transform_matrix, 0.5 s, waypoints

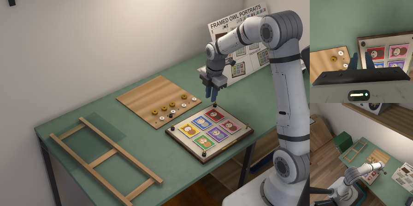R 541 -100 77, 1 0 -100, -100 -1 -1, 22. Base. Camera -319 810 1032, 63 -46 -63, -58 -81 0
matrix: 0.011 -1.000 0.007 0.541 -1.000 -0.011 0.002 -0.100 -0.002 -0.007 -1.000 0.077; gripper: 0.022
base: 0.000 0.000 0.000

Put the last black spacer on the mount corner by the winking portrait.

matrix: -0.242 -0.970 0.004 0.604 -0.970 0.242 0.002 0.063 -0.003 -0.003 -1.000 0.069
